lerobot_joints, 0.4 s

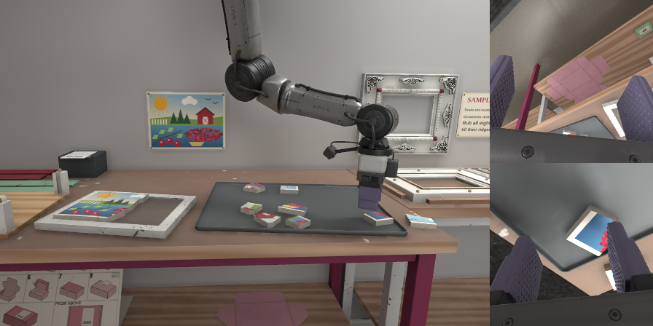R joints -18 14 -97 90 -21 -79 -7, -155 8 61, 0 0 -100, -95 -32 0, 60. L joints 48 -2 -61 69 40 -96 56, 525 -64 275, 0 0 -100, 0 -100 0, 94. Torso joints 677. Base. Camera 530 309 292, -68 -70 -21, -71 70 1
{"right_j1.pos": -18.5, "right_j2.pos": 14.4, "right_j3.pos": -97.3, "right_j4.pos": 90.1, "right_j5.pos": -20.7, "right_j6.pos": -79.0, "right_j7.pos": -7.0, "right_grip.pos": 64, "left_j1.pos": 47.9, "left_j2.pos": -1.7, "left_j3.pos": -61.0, "left_j4.pos": 68.9, "left_j5.pos": 40.1, "left_j6.pos": -96.4, "left_j7.pos": 56.3, "left_grip.pos": 100, "t1.pos": 677.3, "forward.pos": 0.0, "left.pos": 0.0, "turn_left.pos": 0.0}

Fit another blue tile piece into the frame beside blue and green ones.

{"right_j1.pos": -25.3, "right_j2.pos": 2.0, "right_j3.pos": -98.5, "right_j4.pos": 71.6, "right_j5.pos": -26.1, "right_j6.pos": -75.0, "right_j7.pos": 2.0, "right_grip.pos": 64, "left_j1.pos": 48.0, "left_j2.pos": -1.7, "left_j3.pos": -61.0, "left_j4.pos": 68.9, "left_j5.pos": 40.1, "left_j6.pos": -96.3, "left_j7.pos": 56.3, "left_grip.pos": 100, "t1.pos": 677.5, "forward.pos": 0.1, "left.pos": 0.0, "turn_left.pos": 0.0}
